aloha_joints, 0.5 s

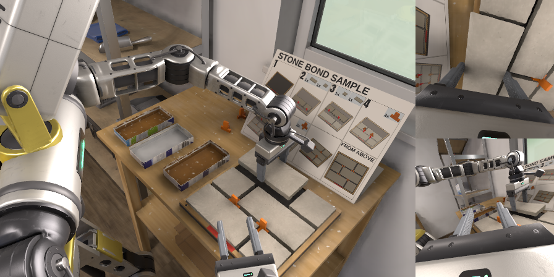R joints 17 54 -38 105 -22 52 -104, 382 -102 143, 9 98 17, 100 -9 0, 52. L joints 90 17 -101 64 -89 79 -15, 563 108 58, 6 3 -100, -88 -47 -7, 86. Torso joints 387. Base. Camera 234 -462 726, 18 73 -66, 97 -24 0
[1.570, 0.304, -1.770, 1.119, -1.552, 1.374, -0.258, 0.78, 0.290, 0.937, -0.657, 1.840, -0.381, 0.913, -1.815, 0.48, 0.387, 0.000, 0.000, 0.000]

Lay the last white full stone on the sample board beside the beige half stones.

[1.546, 0.304, -1.781, 1.137, -1.570, 1.347, -0.236, 0.65, 0.288, 0.938, -0.656, 1.842, -0.380, 0.913, -1.817, 0.48, 0.387, 0.000, 0.000, 0.000]
